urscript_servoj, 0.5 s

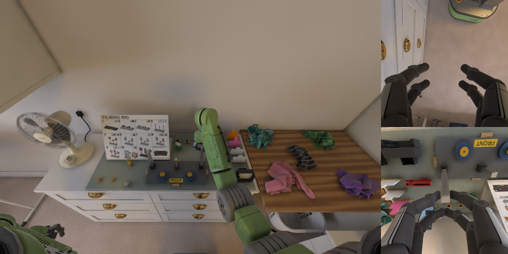R joints -16 17 37 65 124 137 53, 608 -65 220, 21 -1 -98, 1 100 0, 10, tips 18 -11 146, 18 15 146, -18 5 143, -18 -5 143. L joints 72 -5 25 94 118 151 55, 196 549 104, 0 0 -100, -99 -16 0, 59, tips 18 38 146, 18 -37 147, -18 -37 147, -18 37 147. Torso joints 793. Base. Camera 116 1 844, 72 0 -70, 0 -100 0
servoj([-0.2743, 0.2963, 0.6469, 1.1395, 2.1695, 2.3958, 0.9227]) # right
rq_move(235) # right
set_thumb([0.018, -0.011, 0.146]) # right
set_index([0.018, 0.015, 0.146]) # right
set_middle([-0.018, 0.005, 0.143]) # right
set_ring([-0.018, -0.005, 0.143]) # right
servoj([1.2579, -0.0938, 0.4437, 1.6330, 2.0559, 2.6284, 0.9614]) # left
rq_move(137) # left
set_thumb([0.018, 0.038, 0.146]) # left
set_index([0.018, -0.037, 0.147]) # left
set_middle([-0.018, -0.037, 0.147]) # left
set_ring([-0.018, 0.037, 0.147]) # left
set_torso([0.793])
set_base([0.000, 0.000, 0.0000])

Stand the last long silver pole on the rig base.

servoj([-0.2673, 0.2919, 0.6270, 1.1519, 2.1973, 2.3707, 0.9387]) # right
rq_move(255) # right
set_thumb([0.018, 0.007, 0.137]) # right
set_index([0.018, -0.012, 0.132]) # right
set_middle([-0.018, -0.013, 0.133]) # right
set_ring([-0.018, 0.013, 0.133]) # right
servoj([1.2590, -0.0947, 0.4447, 1.6332, 2.0553, 2.6293, 0.9597]) # left
set_middle([-0.018, -0.038, 0.147]) # left
set_ring([-0.018, 0.038, 0.147]) # left
